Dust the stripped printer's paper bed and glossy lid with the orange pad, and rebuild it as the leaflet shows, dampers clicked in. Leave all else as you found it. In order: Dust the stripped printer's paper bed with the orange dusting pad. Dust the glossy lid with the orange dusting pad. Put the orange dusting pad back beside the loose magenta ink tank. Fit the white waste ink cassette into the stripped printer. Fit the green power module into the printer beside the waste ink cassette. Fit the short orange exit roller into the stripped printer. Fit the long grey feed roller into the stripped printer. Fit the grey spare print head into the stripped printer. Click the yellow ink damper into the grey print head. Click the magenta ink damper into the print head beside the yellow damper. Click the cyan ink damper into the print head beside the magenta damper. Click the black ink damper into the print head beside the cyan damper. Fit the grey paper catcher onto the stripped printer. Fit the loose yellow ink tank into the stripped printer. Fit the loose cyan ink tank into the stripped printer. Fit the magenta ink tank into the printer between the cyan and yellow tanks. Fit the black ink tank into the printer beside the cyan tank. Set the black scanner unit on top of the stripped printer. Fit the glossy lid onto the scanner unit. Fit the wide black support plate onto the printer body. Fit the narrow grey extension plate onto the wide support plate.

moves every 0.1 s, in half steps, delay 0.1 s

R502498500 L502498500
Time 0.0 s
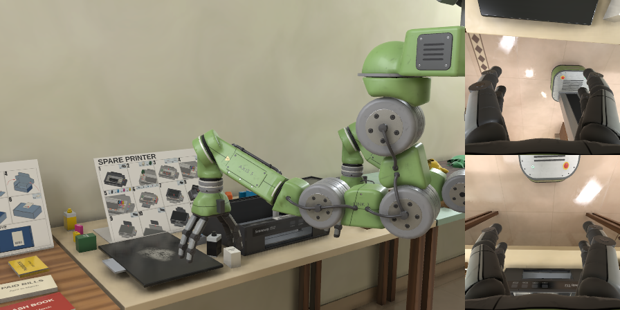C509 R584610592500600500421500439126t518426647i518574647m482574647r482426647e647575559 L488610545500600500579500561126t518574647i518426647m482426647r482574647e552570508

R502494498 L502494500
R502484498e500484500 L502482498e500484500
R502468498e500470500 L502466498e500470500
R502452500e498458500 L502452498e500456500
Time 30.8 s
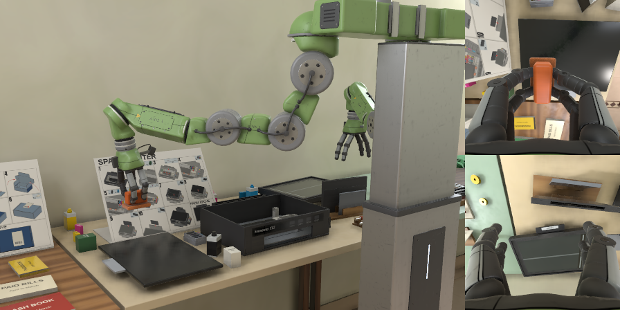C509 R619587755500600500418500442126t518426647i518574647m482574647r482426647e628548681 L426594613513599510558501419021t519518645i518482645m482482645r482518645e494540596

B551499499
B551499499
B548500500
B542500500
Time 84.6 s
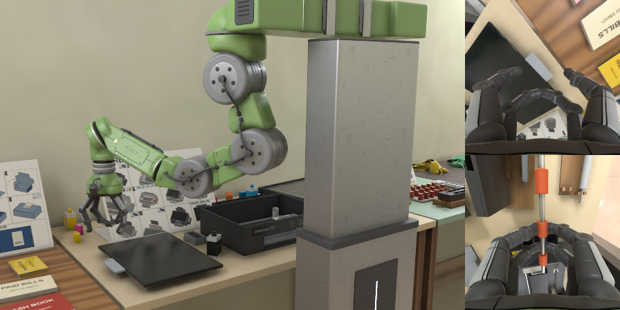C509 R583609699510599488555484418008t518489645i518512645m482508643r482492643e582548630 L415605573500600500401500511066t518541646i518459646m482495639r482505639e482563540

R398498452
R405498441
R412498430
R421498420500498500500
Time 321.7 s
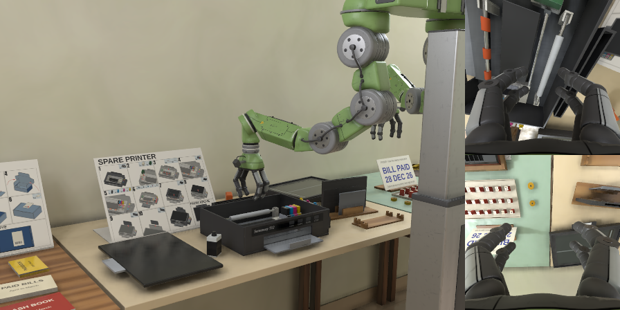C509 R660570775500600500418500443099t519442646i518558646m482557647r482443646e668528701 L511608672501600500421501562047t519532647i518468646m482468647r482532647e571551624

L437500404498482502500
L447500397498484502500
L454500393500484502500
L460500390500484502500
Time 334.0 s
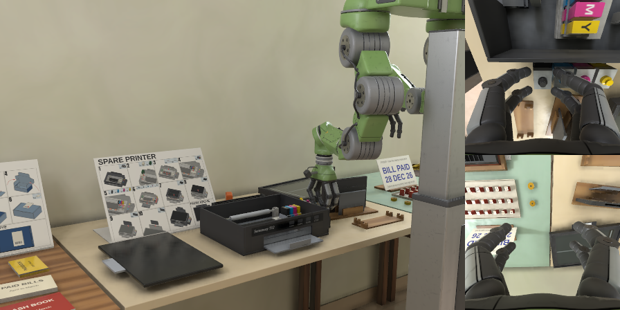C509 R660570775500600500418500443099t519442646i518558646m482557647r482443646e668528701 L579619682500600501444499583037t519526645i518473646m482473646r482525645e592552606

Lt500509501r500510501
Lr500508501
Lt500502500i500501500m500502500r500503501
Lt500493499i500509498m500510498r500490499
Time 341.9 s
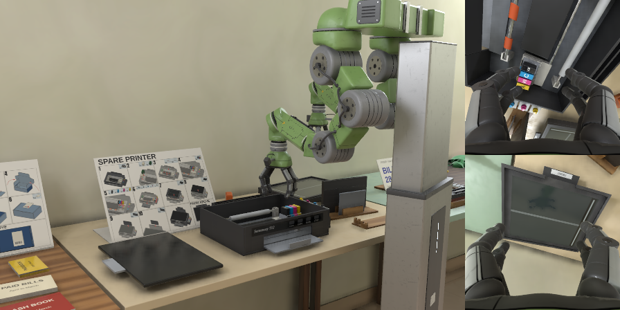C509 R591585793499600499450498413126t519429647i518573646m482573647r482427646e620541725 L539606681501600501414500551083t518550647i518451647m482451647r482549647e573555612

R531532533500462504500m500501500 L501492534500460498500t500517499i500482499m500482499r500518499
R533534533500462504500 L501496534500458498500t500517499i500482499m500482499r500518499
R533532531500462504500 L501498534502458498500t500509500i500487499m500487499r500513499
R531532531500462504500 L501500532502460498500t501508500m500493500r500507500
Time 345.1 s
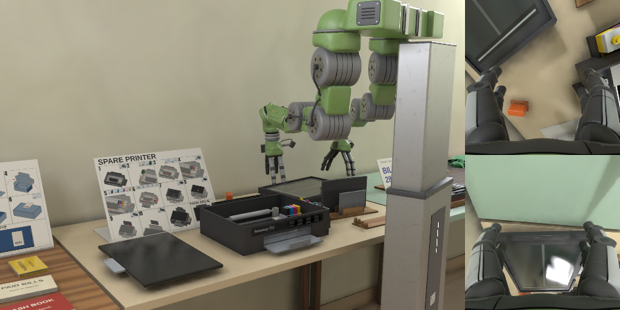C509 R620618825489599490567500426126t519426647i518574647m482574647r482426646e630540755 L541606740509599508519506402126t519574647i518426646m482426647r482574647e558537661

L501500532498462496500
L501502532498460496500
L501504530498460496500
L501510530498462496500
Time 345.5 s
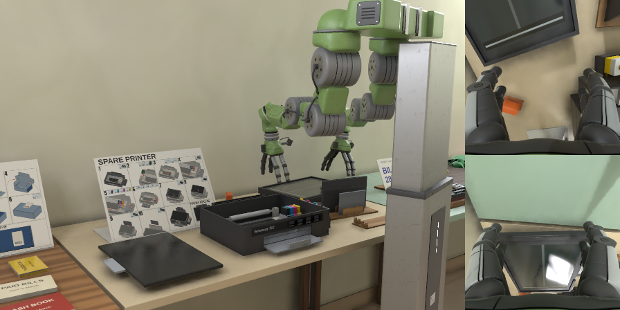C509 R620618825489599490567500426126t519426647i518574647m482574647r482426646e630540755 L541606747510599508545503411126t519574647i518426646m482426647r482574647e556534668

L501520530499462494500
L502532526500468496500
L500542520500474498500
L501538510500484498500
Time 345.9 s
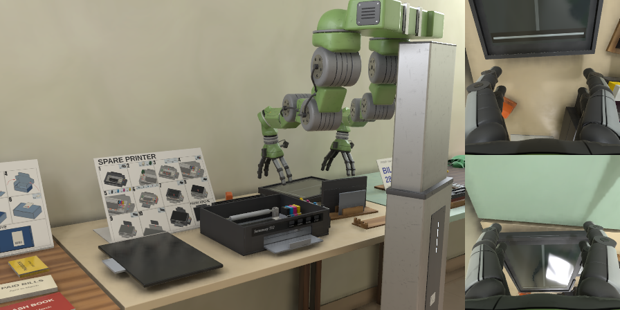C509 R620618825489599490567500426126t519426647i518574647m482574647r482426646e630540755 L541613753511599509565500424126t519574647i518426646m482426647r482574647e555533675

L500528502
L500518496
L500508498
L500502496
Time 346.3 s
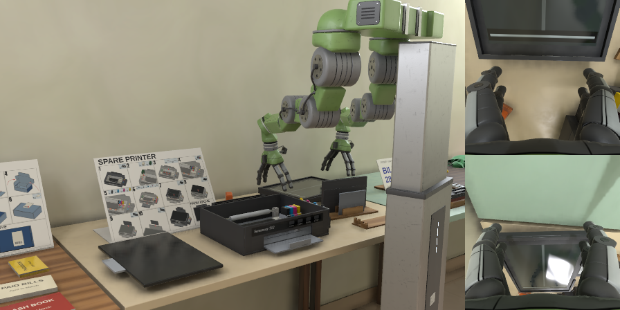C509 R620618825489599490567500426126t519426647i518574647m482574647r482426646e630540755 L541617754511599510567499426126t519574647i518426646m482426647r482574647e555534676

hold
hold
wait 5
L498496496
hold
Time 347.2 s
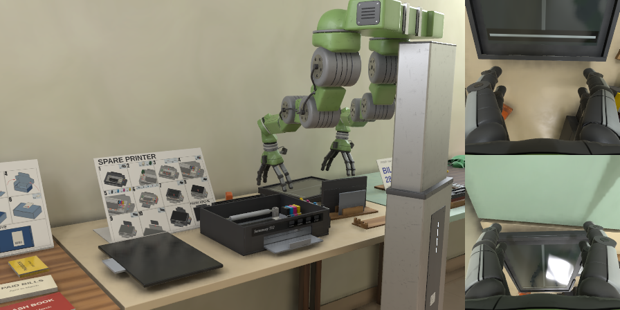C509 R620618825489599490567500426126t519426647i518574647m482574647r482426646e630540755 L541618754511599510567500426126t519574647i518426646m482426647r482574647e554534676

L500498496
hold
R500500496 L502500496
R500510496e500498504 L500510496e500514502
R498524496 L500526496
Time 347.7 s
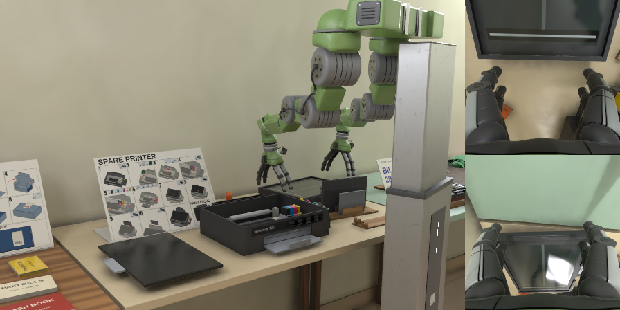C509 R620618825489599490567500426126t519426647i518574647m482574647r482426646e630540755 L541618754511599510567500426126t519574647i518426646m482426647r482574647e554534676

R498542498 L501546494
R498554498 L500554496
R498548496 L500550496
R500532496500500500500 L500532498
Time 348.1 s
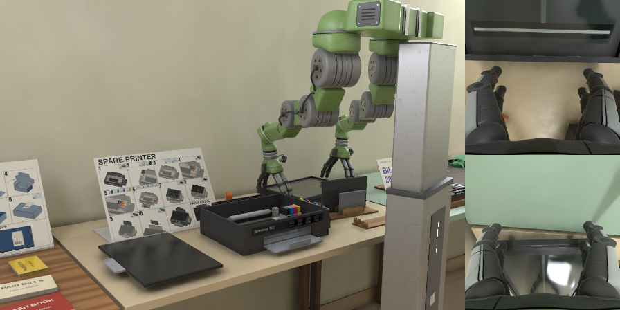C509 R619628825489599490567500426126t519426647i518574647m482574647r482426646e630542757 L541628754512599509567499426126t519574647i518426646m482426647r482574647e554538677

R500514496 L500516496
R500506496 L503508494
R499500494 L504502496
R497498492 L506500501
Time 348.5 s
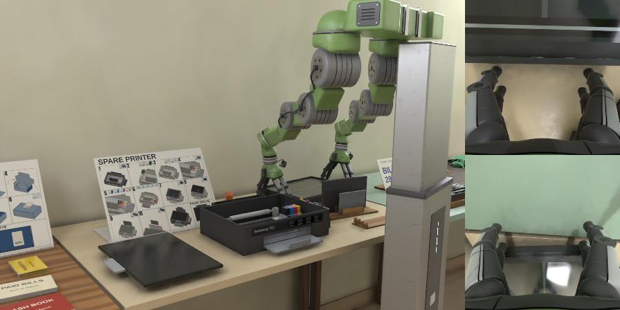C509 R619631825489599490567500426126t519426647i518574647m482574647r482426646e630542759 L541631754511599510567500426126t519574647i518426646m482426647r482574647e554539679

R495498489 L508498503
R491498489 L510496505
R489500487 L512494505
R490500483 L512492505
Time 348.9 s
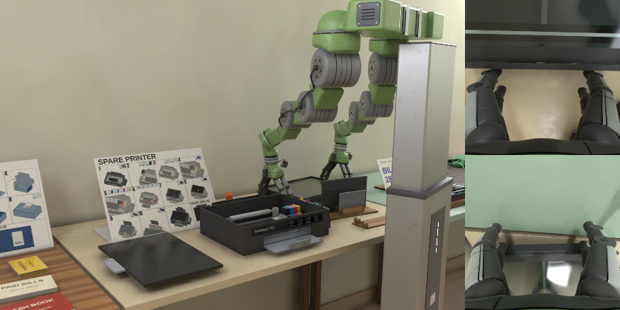C509 R618631824489599490567500426126t519426647i518574647m482574647r482426646e629544757 L542631755511599509567500426126t518574647i518426646m482426647r482574647e554538681

R486502481 L515492507502500500500
R484504478 L517490510i500500501
R482506480 L517490510
R484504480r500499500 L517488510
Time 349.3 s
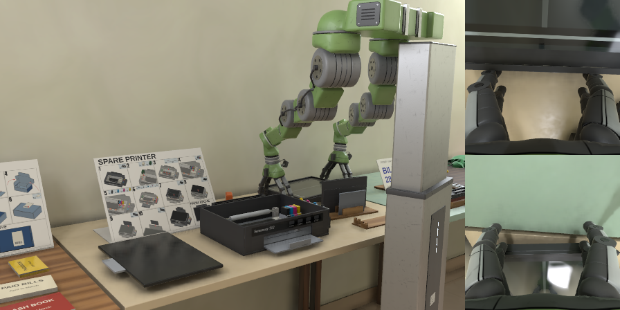C509 R618631824490599492567500425126t519426647i518574647m482575646r482427647e629545755 L542631756510599509568499427126t516573647i518426646m482426647r482574647e554538681

R484498480 L517482510
R484488480e497518490 L517472510
R484478480 L517462510t504501499
R484474478m500499500 L517458510t505502499
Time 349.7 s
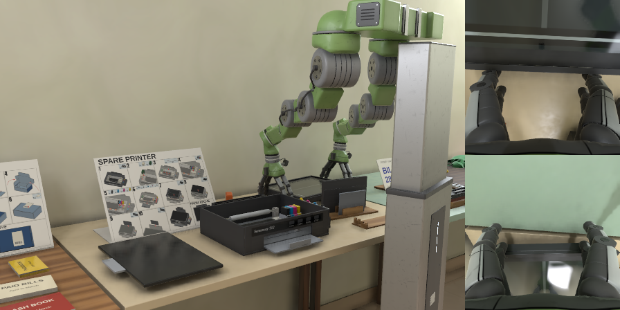C509 R618629824491599491567500426126t519426647i518574647m482574646r482426647e629548753 L542629756510599508568499427126t516573647i518425647m482426647r482574647e555537680

R484476480 L517462510
R484484480 L517470510
R484490482 L517478510t506502499i500501500
R484496482m500499501 L517482510
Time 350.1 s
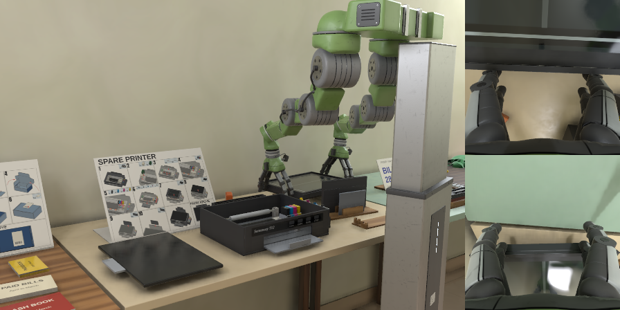C509 R618625824491599492567500426126t519426647i518574647m482574646r482426647e629547753 L542625755510599509568500427126t516573647i518426647m482426647r482574647e555536679

Lt507502499i500501500
L517486512
hold
Rr500498499 Lt507501500
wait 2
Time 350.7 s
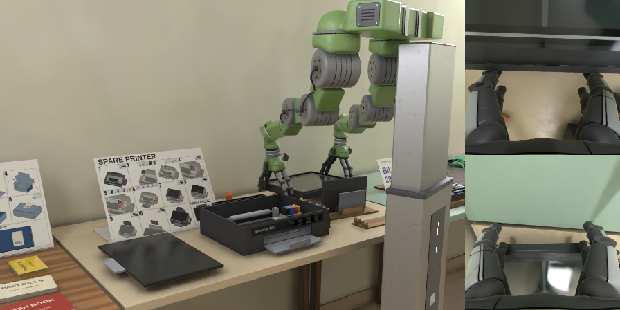C509 R618625824491599491567500426126t519426647i518574647m482574647r482426647e629547753 L542625755510599508567500426126t518574647i518426647m482426647r482574647e555536679

R482492482 L517478512
R482482482m500499500 L517468512e506500501
R484464480e494500497 L517450512t506501499e507504495
R484450478e496504496 L519434510e509502493
R484428480e496502496 L519414512e509496495
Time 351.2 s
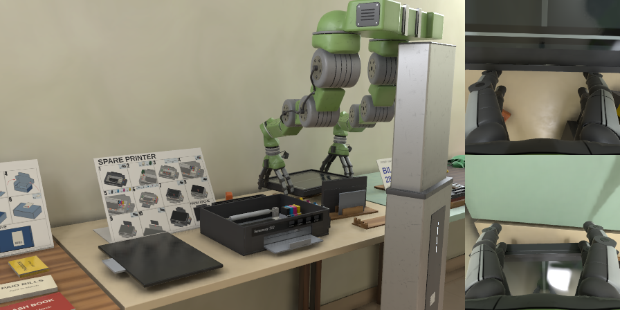C509 R618621824491599491567500426126t519426647i518574647m482574647r482426646e629546752 L542621755510599508567500426126t518574647i518426647m482426647r482574647e556537677

R480416480e496498498 L517404510504500496500t506501499e506494497
R472410473e494500499 L510398501e503486492
R463412464495498506500 L503400490504498496500
R448424449 L490412473
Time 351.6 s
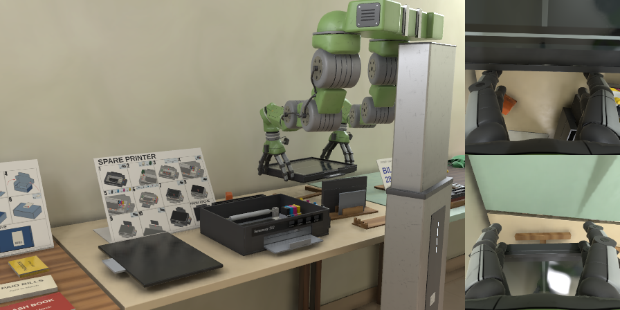C509 R617603822491599491567500426126t519426647i518574647m482574647r482426646e628546750 L541603754509599509567500426126t518575646i518427647m482426647r482574647e556537672

R436438436496496504500 L480428456504496496500i500499500
R423458423496496504500 L469450439t506500499
R413474416495494506500r500501500 L464468430502494496500
R410490411495494506500 L461484426502494496500t506500500
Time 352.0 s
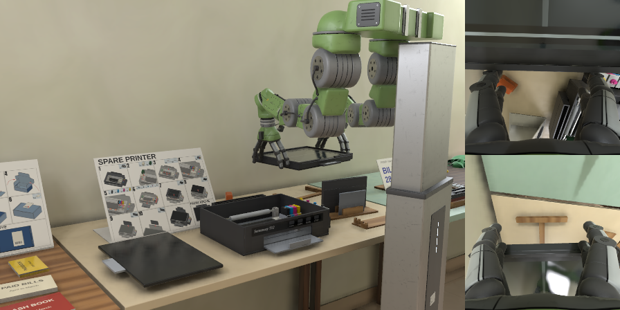C509 R607592812491599492569500428126t519426647i518574647m482573647r482425646e624546741 L533591742509599510569501428126t518574646i518426647m482426647r482574647e554537662

R408496411496494504500 L459490426502494496500
R410498409496494504500m500500501 L459494426503494494500e489518449
R410498409495494506500m500500501 L459494426504494496500
R412498406493494505500m500499500 L461494424504494496500t507500500
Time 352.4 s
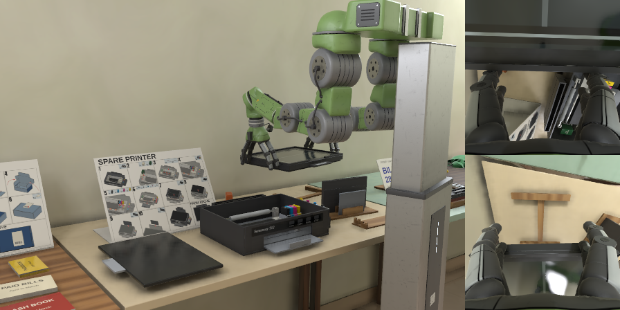C509 R592591798492599491572500430126t519426647i518574647m482574647r482426646e620549731 L521591725509599510572500431126t518574647i518426647m482426647r482574647e552541649

R417498402m500500499 L461494422i500499499
R419498400496496504500 L463494420502496496500t507500499
R423498399496496504500r500500501 L465496420504496496500
R425496397494496503500 L467496421504496498500i500499500
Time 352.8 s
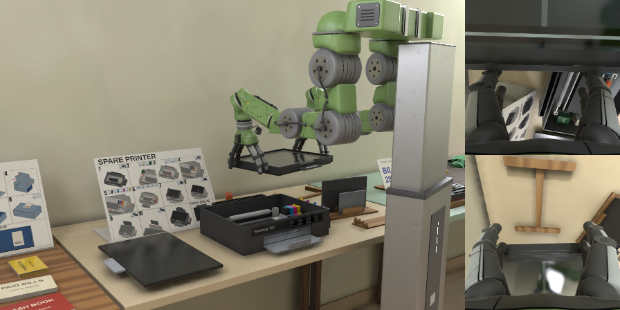C509 R578591782492599491574500433126t519426647i518574647m482574646r482426646e617551720 L510591706509599510574500433126t518574647i518426646m482426647r482574647e552542638

R428496393493496505500 L469496419504496498500
R432498391 L471496419
R434498389494498503500m500499501 L471496419504498498500
R436496390494498503500 L473498419504498498500
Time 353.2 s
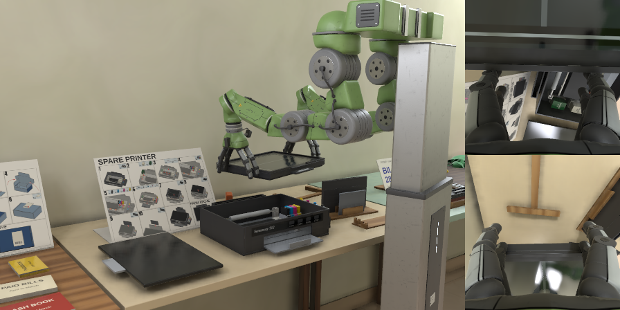C509 R568591767492599491576500435126t519426647i518574647m482575646r482426647e616553713 L502591690508599510576500435126t518574646i518426647m482426647r482574647e552543631

R436496390494498503500r500499499 L473498417504498498500
R440496388494498503500e506470456 L475498417504498498500e496540476
R442494386494498503500e510462457 L475498417504498498500e495542489
R444494384 L475498417e498522476
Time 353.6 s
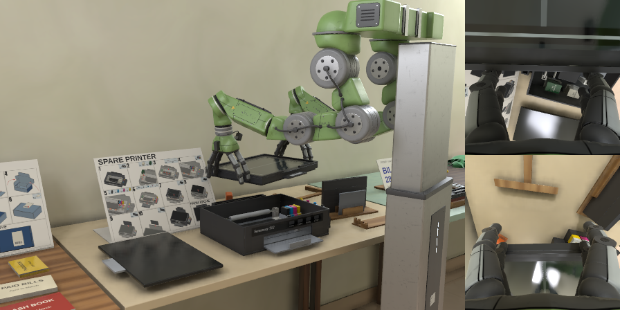C509 R558591749493599491577500437126t519426647i518574647m482575647r482427647e617553705 L494591670509599510577500437126t518574646i518426647m482426647r482574647e553546624

R446496385493498505500 L477500418504498498500
R449494383 L479500418
R449492383m500498501r500498499 L479500418
R451492383494500503500 L481502420504500496500
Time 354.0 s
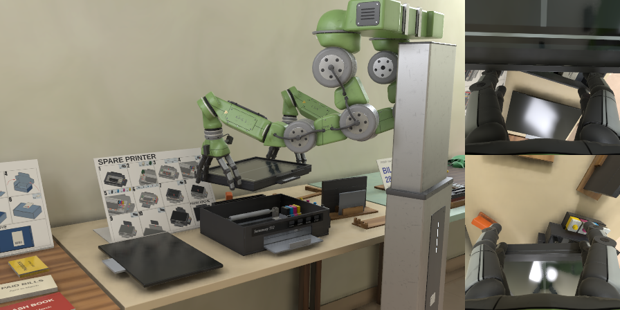C509 R549591730492599491578501438126t519426647i518574647m482575647r482427647e618552699 L486591650508599511579500438126t518573647i518425647m482426647r482574647e552549619

R452492383494500503500 L481502420i500501500
R454492383494500503500m500497501 L481502422504500498500t507502499i500501500
R456492388494500503500 L485502424
R463490400494500503500m500497501r500497499 L490502439
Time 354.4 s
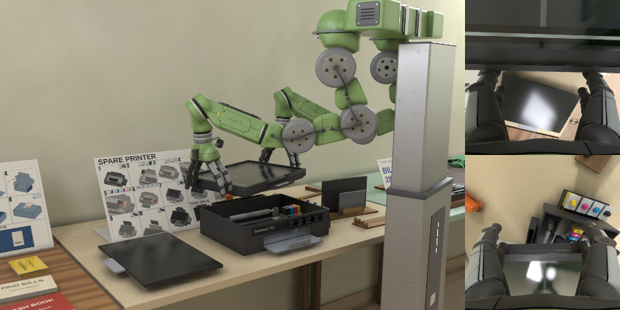C509 R540591709492599491579501439126t519426647i518574647m482575646r482427647e615554694 L479592627508599511580500439126t518573647i518425646m482426647r482574647e548548613

R469490417 L494502455504500498500i500502501
R476490436m500497501 L500502476t508502499
R482490452 L505502490
R487490465 L510502505t508502499
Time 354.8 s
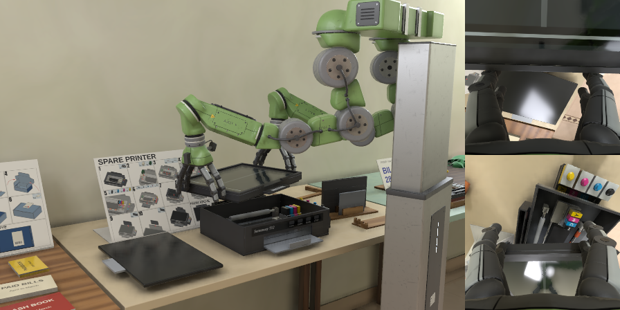C509 R536591698493599491580500440126t519426647i518574647m482574647r482426647e613555693 L475592616508599511580500440126t518573647i518425646m482426647r482574647e545547611

R489490471m500497501 L513504511
L513502515
hold
R492490479
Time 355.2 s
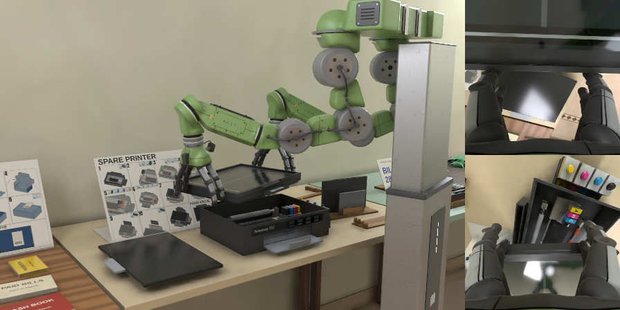C509 R535590695492599490580500440126t519426647i518574647m482574647r482426647e612555692 L474592613508599511580500440126t518573647i518426646m482426647r482574647e545547610

Lt509503498
hold
Li500502501 B500500499
R492490481496502504500 B499500498
B497501496
B496501494
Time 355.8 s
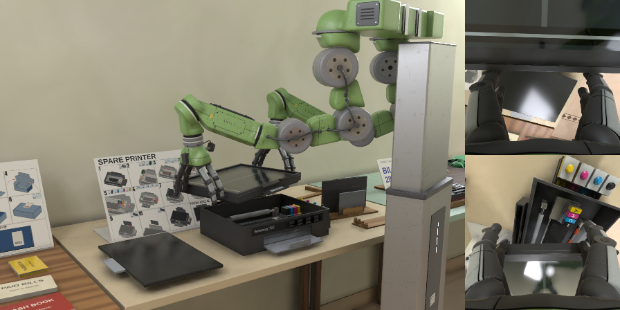C509 R535590695492599490580500440126t519426647i518574647m482574646r482426647e612555692 L474592614508599511580500440126t518574647i518426647m482426647r482574647e545547610

Rm500496501 B495502492
B495502490
Li500501500 B493502489
L514504521t509502498 B492502488
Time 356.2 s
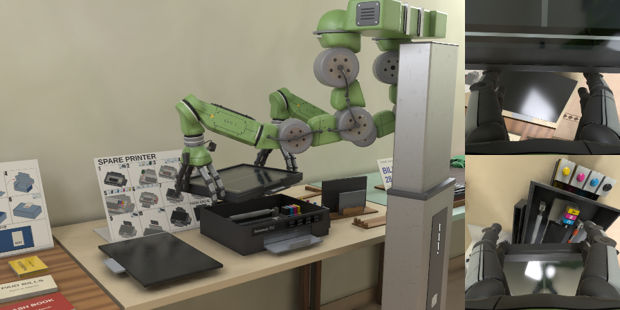C509 R538590695492599490579500438126t519426647i518574647m482574646r482426647e614555691 L475592615508599511579500439126t518574647i518426647m482426647r482574647e545547610

B491503487
B491503485
R492490479 B491503484
Rm500496502 B490503483
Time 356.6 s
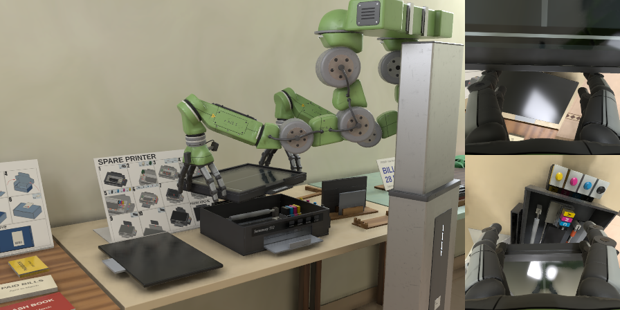C509 R542590696492599491576500435126t519426647i518574647m482574646r482426647e618555688 L476592618508599510576500436126t518574646i518426646m482426647r482574647e546548610

B490503483
Lt509502499 B489503482
B489504482
B489504482
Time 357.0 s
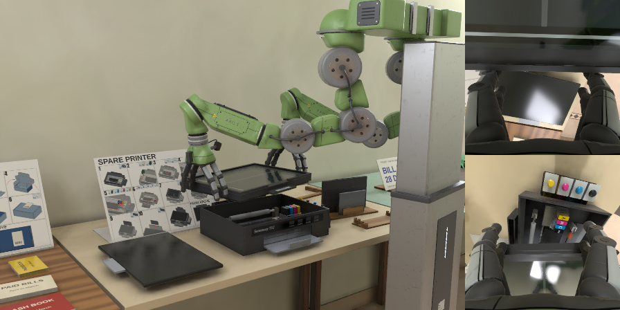C509 R548591696491599491573500431126t519426647i518574647m482574647r482426647e625555683 L478592622509599510573500431126t518574647i518426646m482426647r482574647e548548610

B490504483
B490503483
B490503483
B490503483
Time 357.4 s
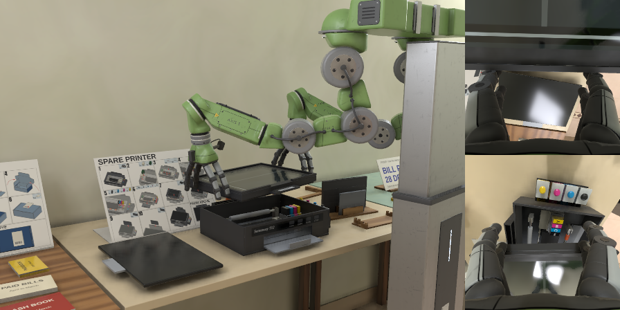C509 R553590695491599492569500428126t519426647i518574647m482574647r482426647e629555680 L480592625509599509569500428126t518574647i518426646m482426647r482574647e549548610

B490503484
B491503486
Li500501501 B492502487
Lt509502498 B493502488
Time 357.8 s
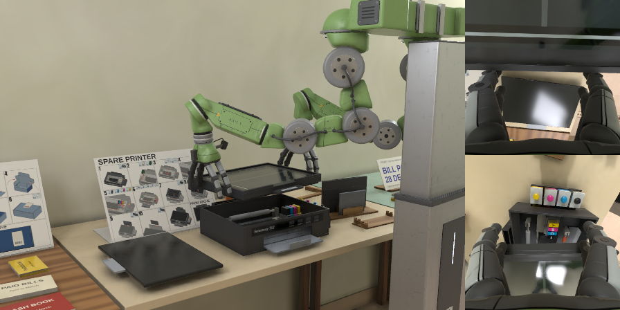C509 R558590695491599492566500425126t519426647i518574647m482574647r482426647e633555677 L482592627510599509566500425126t518574647i518426646m482426647r482574647e550548610

B494502489
B495502491
B496501493
B496501495
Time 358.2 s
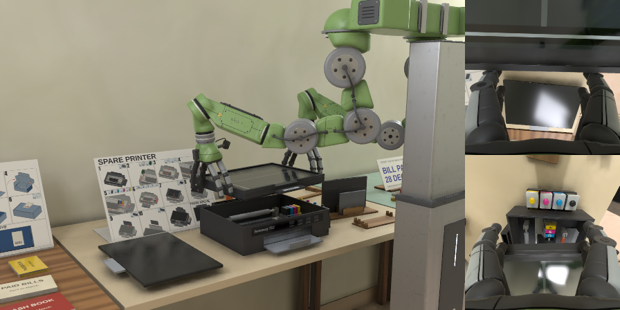C509 R562590695490599492564500423126t519426647i518574647m482574647r482426647e636555674 L483592630510599509564500423126t518574646i518426647m482426647r482574647e551548610

Li500501500 B497501496
Rr500498500
B497501494
B490503484
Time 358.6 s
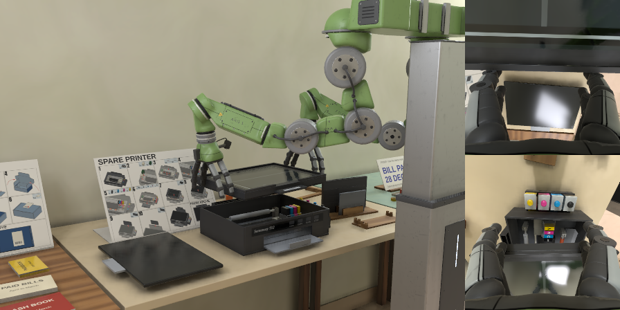C509 R563590694490599492563500422126t519426647i518574647m482574647r482426647e636555673 L484592630510599509563500422126t518574646i518426647m482426647r482574647e551548609

Rr500498499 B485505475
B487504479
hold
hold
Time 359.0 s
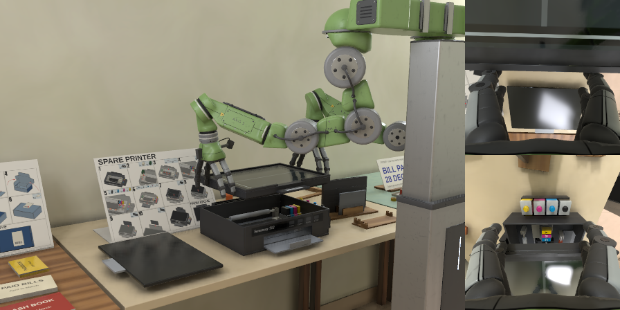C509 R569590693490599493559500419126t519426647i518574647m482574647r482426647e641555667 L486591633510599508559500419126t519574646i518426647m482426647r482574647e552548609

hold
Lt509501499
hold
Rr500498498
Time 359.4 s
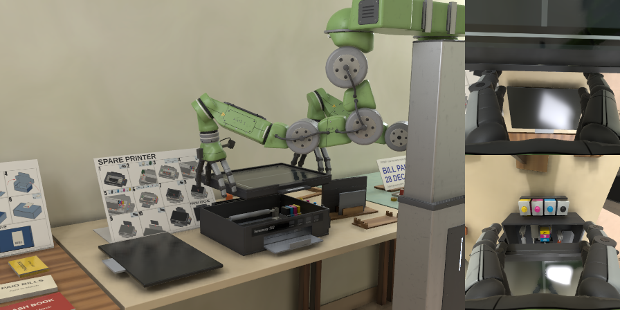C509 R568591694490599493559500419126t519426647i518574647m482574647r482426647e641555668 L486592634511599508559500419126t519574646i518426647m482426647r482574647e552548609

Rm500496501
hold
hold
hold
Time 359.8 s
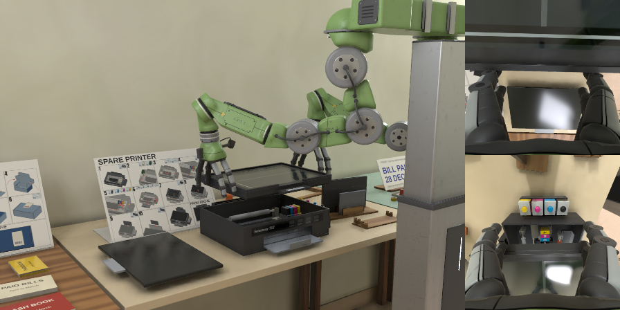C509 R569590693490599493559500419126t519426647i518574647m482574646r482426646e641555668 L486591633510599508559501419126t519574647i518426646m482426647r482574647e552548609

R486498483495504506500 L516508518502504496500
R486506477495506506500m500496502r500499500 L515512515
R488516475 L517522514502504498500
R488522477 L519532514e510510501
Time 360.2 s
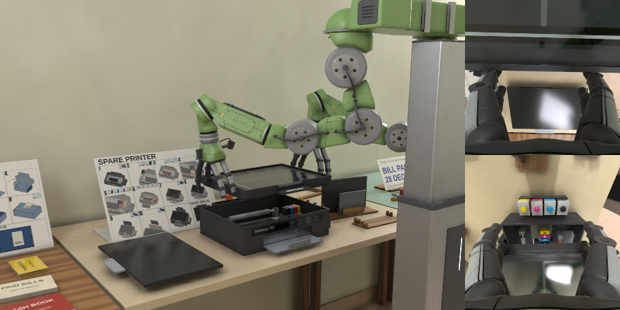C509 R569592693490599492558500419126t519426647i518574647m482574646r482426646e641556668 L486593633511599507558500418126t519574647i518426646m482426647r482574647e552548609

R488528481r500499500 L521540516t508501499
R486530483 L521542516
R485530485 L519544516
R485530485 L521546516
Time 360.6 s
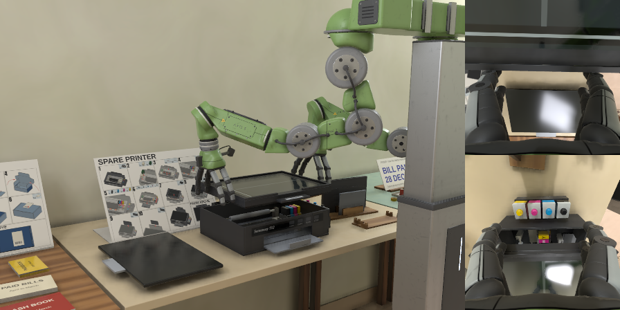C509 R569600692490599492557500418126t519426647i518574647m482573647r482425646e643562667 L485600633510599507557500418126t519574647i518426646m482426647r482574647e553552609

R485528485 L521544516
R485528485r500500501 L521542514
R485526485 L521542514
R485524485 L523540514t508501499
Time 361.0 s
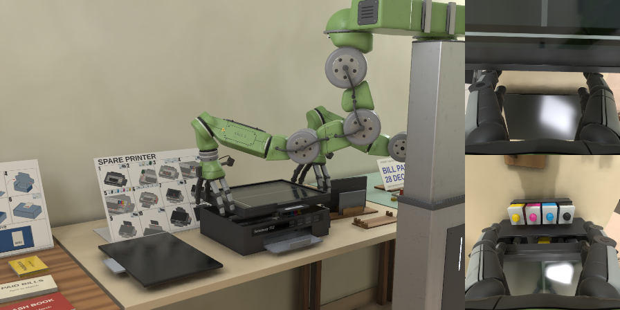C509 R569608692490599492557500418126t519426647i518574647m482573647r482425647e644565666 L485608633510599507557500418126t519574647i518426647m482426647r482574647e553556609

R483516484m500498501r500501500 L521534514
R483510484 L521526514
R485504485 L523520514
R487504485497502506500m500498500 L525518514t508501499
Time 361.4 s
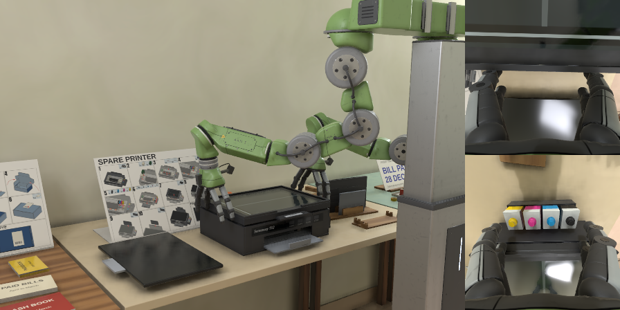C509 R569612692489599492557500418126t519426647i518574647m482573647r482425647e644567666 L485612633510599507557500418126t519575646i518427647m482426647r482574647e553558609

L525512514504502496500
Rr500502500
hold
Rm500499501r500503501
hold
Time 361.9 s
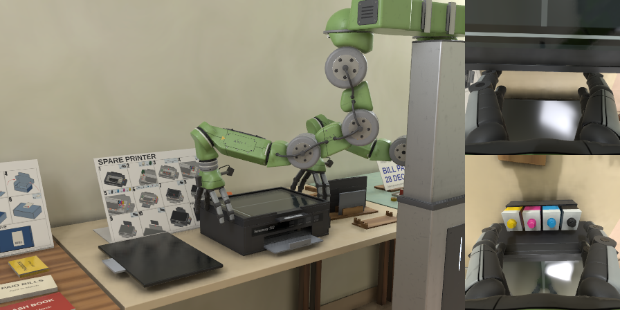C509 R569614692489599492557500418126t519426647i518574647m482573646r482424646e645567666 L485614633510599507557500418126t519574647i518426647m482426647r482574647e553558609

Rm500499501
Rr500504501
Li500500501
R487494485r500504502 L523508514
R493498487m500499500 L519508510
R499500492m500500499 L514508505
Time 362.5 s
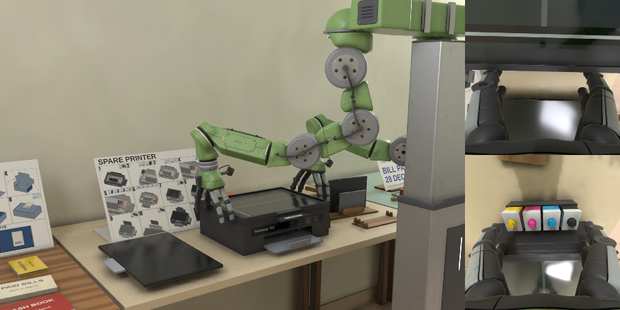C509 R569614692489599492557500418126t519426647i518574647m482573647r482425646e645567666 L485614633510599507557500418126t519574647i518426647m482426647r482574647e553558609

R504502496m500501500r500505502 L508506503
R508502501m500501500 L502504498t506501499i500500499
R514502503 L500504496
R516500505m500501500 L499500494
